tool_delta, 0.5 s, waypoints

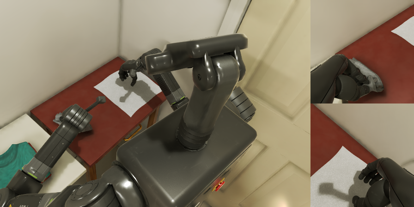R -9 853 843, 0 100 0, -81 0 59, 38, tips 15 20 124, 21 73 126, 4 73 125, -13 74 122, -27 75 109. L -174 845 576, 20 97 14, 69 -4 -72, 0, tips 14 -36 126, 21 -50 125, 4 -49 126, -12 -47 122, -28 -49 109. Base. Camera 1699, 11 76 64, 99 -14 0

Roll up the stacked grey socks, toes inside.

R500500500500500500499t500500500i500500500m500501501r500500500l500500500 L497460501470495468500t502482495i500507497m500506498r500500500l500500500 B500500500
